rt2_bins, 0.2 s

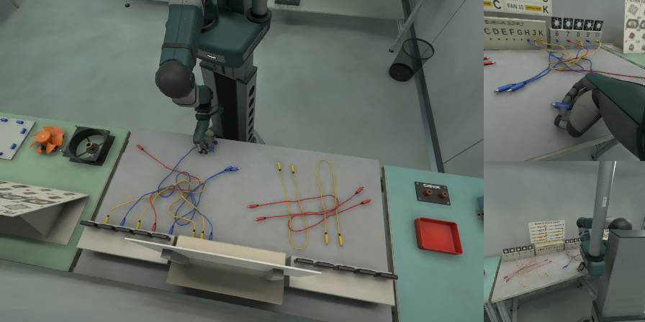R 324 158 -3, 15 58 -80, 97 -25 0, 1, tips 18 34 106, 19 57 107, 7 44 67. Base. Camera 710 534 943, -38 -22 -90, -48 88 -1

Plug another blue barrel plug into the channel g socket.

0 128 128 128 128 128 128 254 128 128 128 127 127 128 128 128 127 128 128 128
